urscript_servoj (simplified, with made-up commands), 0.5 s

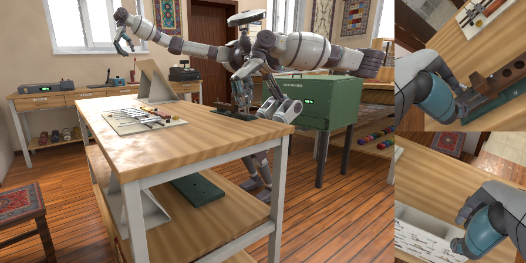R joints 141 40 -74 51 -86 108 -164, 853 -383 1149, -51 19 -84, 86 11 -50, 30, tips 21 33 153, 30 83 154, 6 83 154. L joints -6 77 52 128 59 -77 33, 572 548 885, -3 16 -99, -99 -15 0, 7, tips 22 -40 153, 23 -79 155, 9 -56 79. Torso joints 279. Camera 1108 1272 1034, -39 -88 -29, -91 42 -4
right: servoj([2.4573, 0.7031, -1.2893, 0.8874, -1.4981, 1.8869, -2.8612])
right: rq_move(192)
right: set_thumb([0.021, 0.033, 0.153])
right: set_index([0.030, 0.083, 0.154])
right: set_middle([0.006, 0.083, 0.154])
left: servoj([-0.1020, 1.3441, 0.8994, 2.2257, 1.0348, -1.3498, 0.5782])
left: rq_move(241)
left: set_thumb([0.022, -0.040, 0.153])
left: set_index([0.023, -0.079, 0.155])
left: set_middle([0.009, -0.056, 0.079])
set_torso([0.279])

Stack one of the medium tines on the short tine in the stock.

left: servoj([-0.1187, 1.3310, 0.8529, 2.2275, 0.9878, -1.3029, 0.5942])
left: rq_move(255)
left: set_thumb([0.022, -0.053, 0.150])
left: set_index([0.025, -0.066, 0.151])
left: set_middle([0.009, -0.055, 0.079])
